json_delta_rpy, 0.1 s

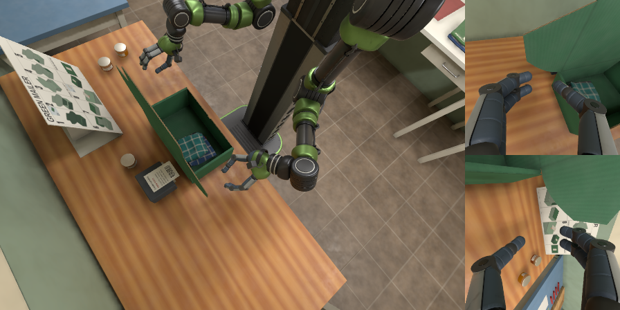R 427 -274 206, 79 -8 -61, 61 -3 79, 55, tips 0 -37 146, 12 35 147, -12 35 147. L 455 261 252, 77 -29 -57, -35 -94 1, 33, tips 0 26 145, 12 -25 147, -12 -24 147. Base. Camera 605 344 934, -28 -19 -94, -79 60 12

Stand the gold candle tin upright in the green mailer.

{}
